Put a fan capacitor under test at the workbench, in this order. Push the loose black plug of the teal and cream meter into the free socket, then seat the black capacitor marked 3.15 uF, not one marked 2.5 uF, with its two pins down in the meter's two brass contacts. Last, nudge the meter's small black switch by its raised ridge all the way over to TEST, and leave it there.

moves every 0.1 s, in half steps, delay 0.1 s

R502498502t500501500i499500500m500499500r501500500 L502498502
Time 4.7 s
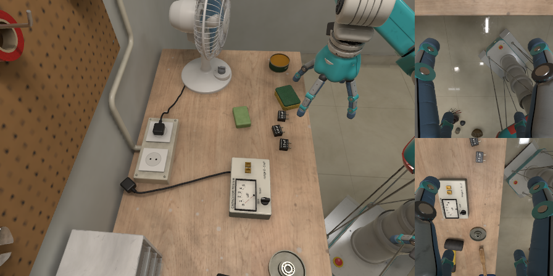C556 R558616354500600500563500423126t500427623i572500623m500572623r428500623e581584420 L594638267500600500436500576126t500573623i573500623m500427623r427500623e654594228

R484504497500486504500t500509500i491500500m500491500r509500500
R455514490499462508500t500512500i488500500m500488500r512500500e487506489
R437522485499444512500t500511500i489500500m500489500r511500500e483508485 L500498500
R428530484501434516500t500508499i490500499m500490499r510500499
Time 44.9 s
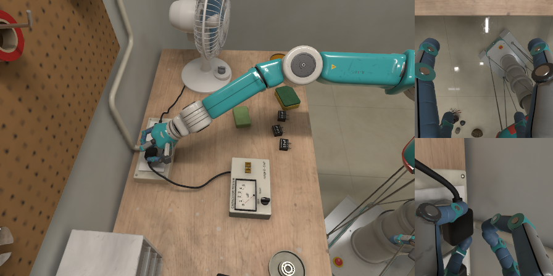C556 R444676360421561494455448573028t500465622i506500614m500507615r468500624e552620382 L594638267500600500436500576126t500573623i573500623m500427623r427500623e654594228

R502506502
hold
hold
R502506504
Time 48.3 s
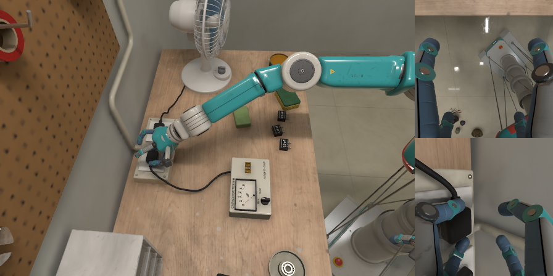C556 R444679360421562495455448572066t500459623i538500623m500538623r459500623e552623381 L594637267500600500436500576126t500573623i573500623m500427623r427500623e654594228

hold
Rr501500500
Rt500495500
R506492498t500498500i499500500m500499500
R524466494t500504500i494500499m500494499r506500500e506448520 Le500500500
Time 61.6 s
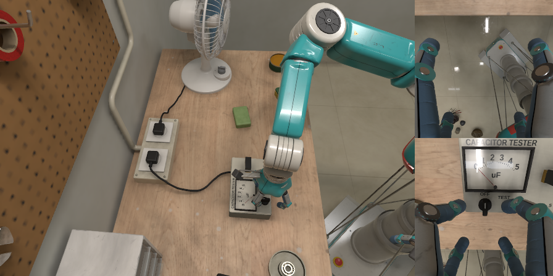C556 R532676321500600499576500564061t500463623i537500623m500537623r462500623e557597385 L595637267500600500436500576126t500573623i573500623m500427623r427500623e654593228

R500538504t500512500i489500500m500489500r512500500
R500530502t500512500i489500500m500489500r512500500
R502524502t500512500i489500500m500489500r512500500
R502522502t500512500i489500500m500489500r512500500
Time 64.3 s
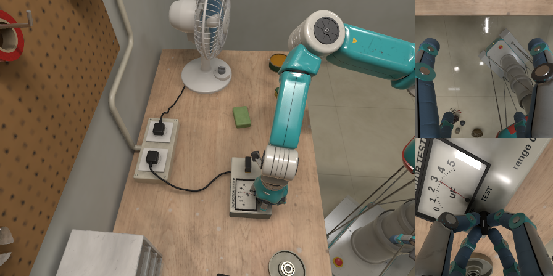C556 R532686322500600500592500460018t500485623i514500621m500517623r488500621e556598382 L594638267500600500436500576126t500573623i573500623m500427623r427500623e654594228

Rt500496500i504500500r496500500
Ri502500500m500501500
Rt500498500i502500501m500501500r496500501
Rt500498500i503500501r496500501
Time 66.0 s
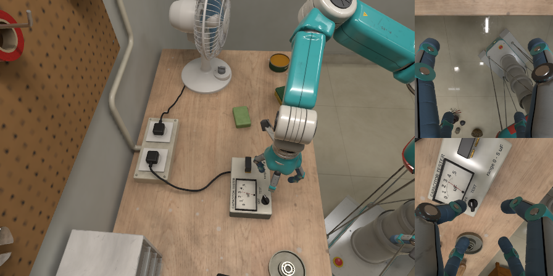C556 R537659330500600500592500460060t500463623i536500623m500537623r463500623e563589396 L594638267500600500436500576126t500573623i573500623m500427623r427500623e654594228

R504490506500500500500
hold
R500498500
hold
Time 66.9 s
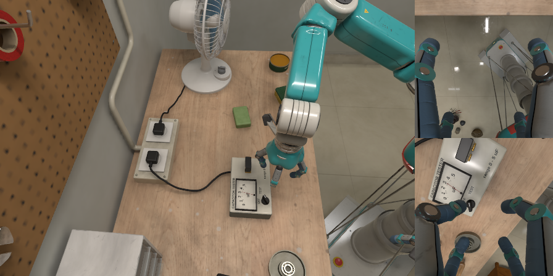C556 R537658331500600500592500460060t500463623i536500623m500537623r463500623e563589397 L594638267500600500436500577126t500573623i573500623m500427623r427500623e654594228

done
